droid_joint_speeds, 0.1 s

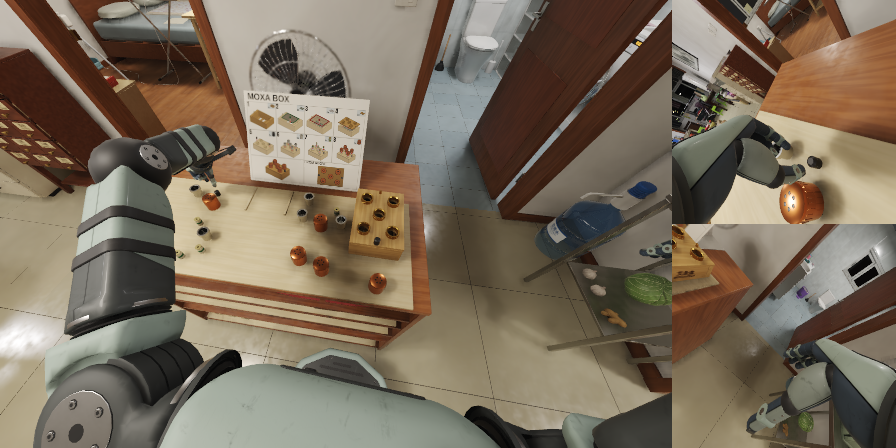R joints 157 1 -82 118 -66 -21 -30, 345 -459 288, 1 -1 -100, 100 -4 1, 81, tips 13 -10 103, 18 89 104, 3 90 105, -11 90 102. L joints 111 31 14 53 45 -13 8, 596 540 77, 0 1 -100, -39 -92 -1, 15, tips 13 -20 105, 13 -58 105, 6 -36 62, -9 -33 55. Torso joints 711. Base. Head 11 54. Camera 126 14 614, 57 11 -81, 19 -98 0

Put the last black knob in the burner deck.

[0.00, 0.00, 0.00, 0.00, 0.00, 0.00, 0.00, 0.00, 0.000, 0.000, 0.000, 0.000, 0.000, 0.000, 0.000, 0.000, 0.000, 0.000, 0.000, 0.000, -0.20, 0.00, 0.03, -0.10, -0.10, 0.04, 0.06, 0.82, 0.000, 0.000, 0.000, 0.000, 0.000, 0.000, 0.000, 0.000, 0.000, 0.000, 0.000, 0.000, 0.000, 0.000, 0.000, 0.00, 0.00, 0.00]
